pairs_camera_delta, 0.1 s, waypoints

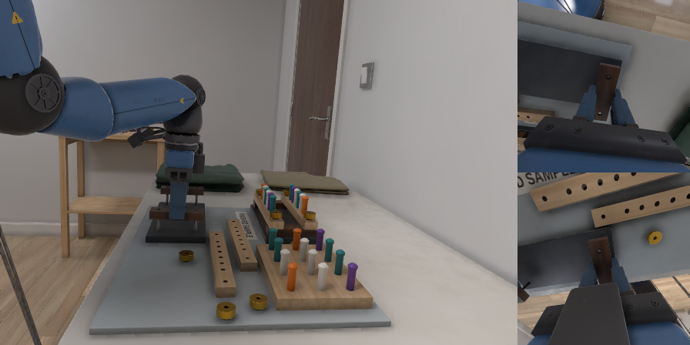R -160 74 741, -9 98 18, 15 19 -97, 29. L -190 37 937, -7 98 18, -16 -19 97, 29. Base. Camera 1067, 7 -98 -18

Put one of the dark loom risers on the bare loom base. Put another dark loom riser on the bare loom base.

R: position x=-1 y=+11 z=+2 grip=-29 | L: position x=-1 y=+12 z=+2 rotation rx=+0.0 ry=+0.5 rz=+0.1 grip=-29 | base forward=+0 left=-1 turn_left=+0.0
